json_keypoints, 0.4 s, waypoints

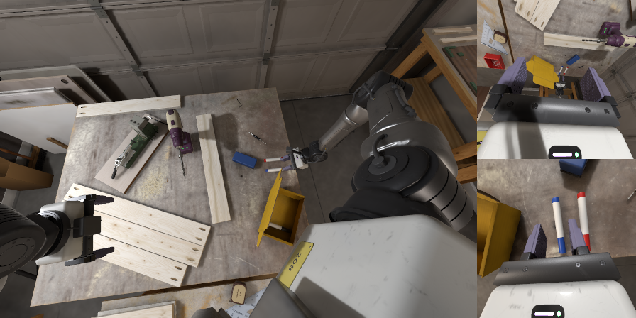R 204 -432 948, 47 47 -75, 70 -71 0, 40. L 435 128 1390, 1 -16 -99, 74 -66 11, 94. Base. Head -52 69. Camera 194 -44 1817, 22 -29 -93, -79 -62 0
{"right": {"points": [146.9, -488.6, 1037.4, 182.5, -411.2, 947.7, 224.5, -453.7, 947.7]}, "left": {"points": [433.8, 147.1, 1508.7, 477.1, 90.8, 1396.4, 392.2, 165.9, 1383.9]}, "base": [0.0, 0.0, 0.000], "head": [-0.908, 1.199]}

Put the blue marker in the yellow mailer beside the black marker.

{"right": {"points": [177.8, -457.2, 972.1, 213.7, -379.7, 882.6, 255.7, -422.1, 882.7]}, "left": {"points": [433.8, 147.4, 1508.7, 477.1, 91.0, 1396.5, 392.2, 166.1, 1384.0]}}
